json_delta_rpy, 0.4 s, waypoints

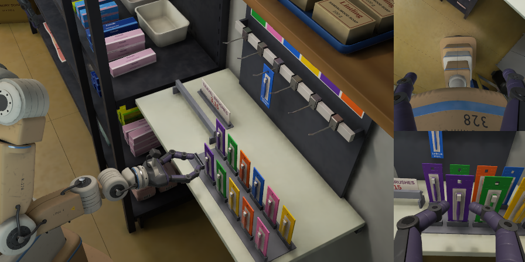R 292 -547 112, 80 -58 -18, -59 -81 0, 28, tips 0 -23 146, 0 22 147. L 283 -26 437, 0 0 -100, 0 -100 0, 126, tips 0 75 146, 0 -74 147. Base. Camera -442 -917 1124, 61 30 -73, 45 -89 1

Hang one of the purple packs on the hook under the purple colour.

{"right": {"position": {"x": 1.4, "y": -0.5, "z": -6.0}, "rotation": {"roll": 0.0, "pitch": 0.1, "yaw": 0.0}, "grip": 0.23, "thumb": {"thumb_x": 0.0, "thumb_y": -0.3, "thumb_z": -0.1}, "index": {"index_x": 0.0, "index_y": 0.5, "index_z": 0.0}}, "left": {"position": {"x": -0.2, "y": 0.3, "z": 0.2}}}
